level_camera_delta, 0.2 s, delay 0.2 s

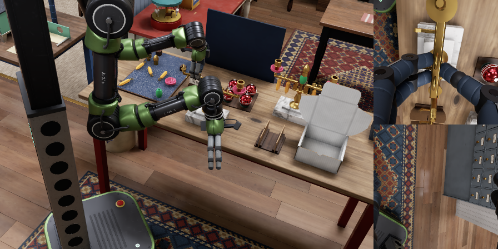R 149 962 920, 10 77 -63, -20 -60 -77, 126, tips 0 -75 146, 12 74 147, -12 74 147. L 99 1001 1456, -1 100 -5, 41 5 91, 4, tips 0 11 144, 12 -10 146, -12 -9 146. Base. Camera 1221, 3 66 75, 100 -5 0

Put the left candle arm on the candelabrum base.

R500500500t500500500i500500500m500500500 L504516502496499508496t500478489i500520490m500519490 B500500500
